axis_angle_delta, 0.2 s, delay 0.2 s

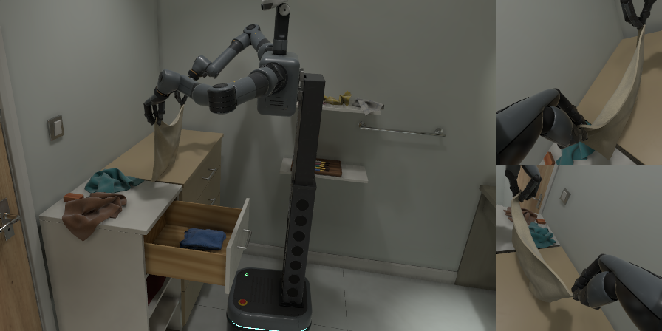R 532 -183 1250, 1 2 -100, 92 40 1, 0, tips 16 46 123, 24 54 125, 6 49 125, -13 47 121. L 560 161 1244, -3 1 -100, -86 51 3, 0, tips 16 -36 125, 24 -51 125, 6 -49 125, -13 -47 121. Base. Camera 37 1776 1735, 6 -92 -38, -99 -9 5

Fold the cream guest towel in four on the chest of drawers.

right position: 0.0 -3.9 2.1; rotation: -0.13 0.05 -0.99 3.1; thumb: 0.3 1.7 -0.8; index: -0.1 -1.3 -0.5; middle: 0.0 -0.7 -0.4; ring: 0.0 0.0 0.0
left position: 0.3 -3.6 2.6; rotation: -0.45 -0.74 0.50 1.8; gripper: 0.0; thumb: 0.4 -2.5 -1.0; index: -0.1 1.4 -0.6; middle: 0.0 0.8 -0.4; ring: 0.0 0.0 0.0
base: 0.0 0.0 0.0
